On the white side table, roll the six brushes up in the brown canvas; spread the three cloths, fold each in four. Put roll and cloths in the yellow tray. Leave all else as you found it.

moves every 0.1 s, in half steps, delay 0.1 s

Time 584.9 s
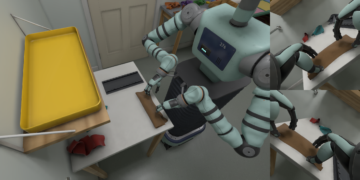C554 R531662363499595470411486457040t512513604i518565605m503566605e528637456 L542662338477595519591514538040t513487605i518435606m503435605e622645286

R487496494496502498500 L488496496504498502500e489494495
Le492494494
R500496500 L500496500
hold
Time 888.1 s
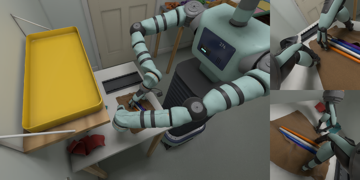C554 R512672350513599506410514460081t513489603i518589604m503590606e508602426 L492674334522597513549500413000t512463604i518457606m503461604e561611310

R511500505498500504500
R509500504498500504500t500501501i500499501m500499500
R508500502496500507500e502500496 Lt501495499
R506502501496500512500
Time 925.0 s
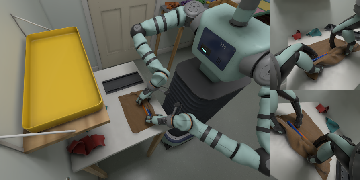C554 R520673354507600503409507459038t513514604i518565605m504565606e509604427 L529673331476578557596509528033t513484604i518439605m503438605e618623267

Rt500500501i500498500
Lt499500500
hold
Rt500501500
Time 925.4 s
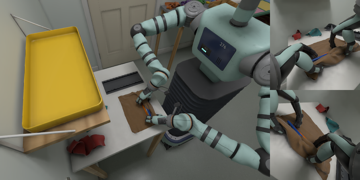C554 R520673354507600503409507459039t513513605i518565605m504565606e509604427 L529673331476578557596509528032t513484604i518439605m503439605e618623267

hold
Ri500500499m500501500 Lt500501500
Rt500497500i500503500m500503500 Lt500501501i500499501m500500501
R502496501i500504500 L501496503t500502501i500497501m500497501
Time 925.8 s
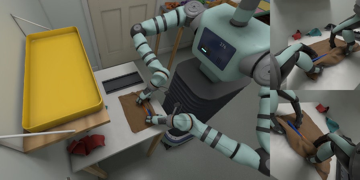C554 R520673354507600503409507459039t513514605i518565605m504566606e509604427 L529673331476578557596509528033t513485604i518439605m503439605e618623267

R502494501t500496500 L501494503t500503500i500495500m500494500
R501490503t500498500 L502492501t500503500i500495500m500494500
R501490503 L502490501
R501490503 L502488501
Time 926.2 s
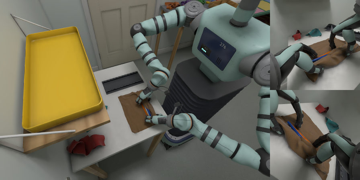C554 R520672354507600503409507459045t512510605i518568605m504568606e509604427 L529672331476578557596509528041t513488604i518434605m503434605e618623267

R499484502 L502484501498500499500
R497478501 L500478500496500498500
R497474501 L496472498493498496500
R495468502 L495468497491496496500
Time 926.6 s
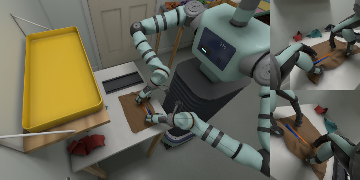C554 R519668354506600503409507459045t512510605i518568605m504568606e508602427 L529669330477580556596509528043t513488604i518433606m503433605e617621266

R491470500 L493470496491496496500
R488478501t500502500i500499500m500498500 L489476495489496495500t500499500i500501500m500501500
R483486503t500503500i500498500m500499500 L487484494486496493500
R479492507499500502500t500501500i500499500 L485492490484494492500
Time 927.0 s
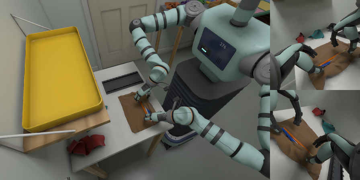C554 R517663354507600503409507459044t512511605i518568605m504567606e507598428 L527664329478585549595507530042t513488604i518433606m503433605e613616265

R470498512t500503500i500498500m500498500 L479496487483492489500
R460500518498500504500t501509499i500494500m500496499 L476496486481492488500
R454500520497500505500t500501500i500499500m500499500 L470496483479492487500
R451500522497500505500 L469498482478492487500
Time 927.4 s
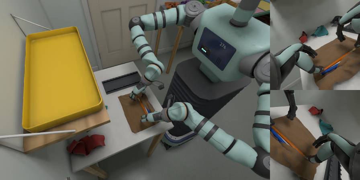C554 R509663356505600502409505459036t513516604i518564605m504565605e507597433 L522664325483592536594504535041t513487604i518434606m503434605e606614266

R451500522497500505500 L470500480478494487500
R454500522e498492526 L469498482477494488500
R459500520498500504500 L472498484479494489500
R463500515 L478500487482496491500
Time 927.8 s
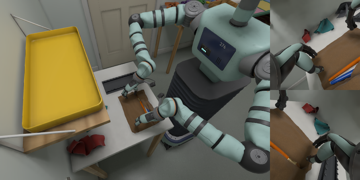C554 R498664361502600501409502459040t513513605i518566605m504565606e506596440 L515664320491598519592501539041t513487604i518434606m503434605e596611269

R473504509499500502500 L482504491486498493500e468490515
R481508506 L487508494487498494500
R484514505 L487512494489500495500
R484520505 L488518496488500496500
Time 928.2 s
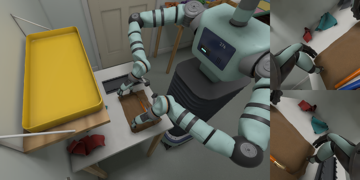C554 R492666362501600500409501459040t513513605i518566605m504566606e506597442 L511666317497600509591500541041t513487604i518434606m503434605e589609273

R487522504 L490520497488500496500
R489520504 L493520496490500497500
R492518503 L495518497494500499500
R495514502 L498514499496500498500
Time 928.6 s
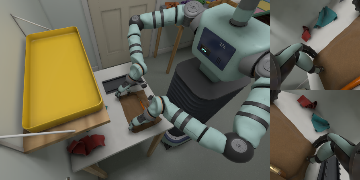C554 R488672363501600500409501459040t513513605i518566605m504566606e507600443 L508672316499600501591500540041t513487604i518434606m503434605e585611276

R500506500 L500506500
R502500501 L500500500
hold
hold
hold
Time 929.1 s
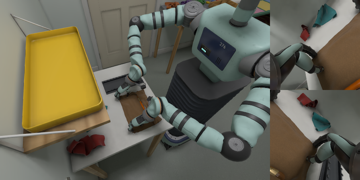C554 R488673363500600500409501459040t513513605i518566605m504566606e507601443 L508673316500600500591500540041t513487604i518434606m503434605e584612277

R502498501 L502498501
R502500501
R502500501 L502498501
R502502501 L502498501
L502500501
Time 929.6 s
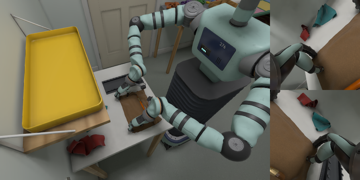C554 R488674363500600500409500459040t513513605i518566605m504565605e507601443 L508674316500600500591500541041t513487604i518434606m503434605e584612277

R504504502
hold
Rt500501500i500499500m500499500 L502500501t500499500i500501500m500501500
Rt500505500i500495500m500495500 Lt500495500i500505500m500505500
R505502503 L504500502
